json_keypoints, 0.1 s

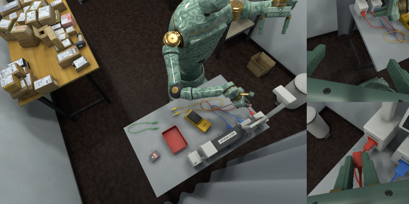R 632 -25 115, 43 56 -71, 79 -61 0, 16. L 406 225 363, 54 -37 -75, -53 -85 3, 110. Base. Camera 794 -640 1104, -43 12 -90, 47 87 -11
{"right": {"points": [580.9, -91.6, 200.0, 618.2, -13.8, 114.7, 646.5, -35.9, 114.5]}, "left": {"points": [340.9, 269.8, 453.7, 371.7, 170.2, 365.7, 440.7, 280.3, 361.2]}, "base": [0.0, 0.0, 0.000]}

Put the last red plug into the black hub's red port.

{"right": {"points": [579.9, -93.5, 198.9, 620.7, -18.3, 113.5, 643.1, -36.1, 113.4]}, "left": {"points": [340.6, 269.8, 453.7, 371.5, 170.1, 365.8, 440.5, 280.3, 361.3]}, "base": [0.1, 0.0, 0.000]}
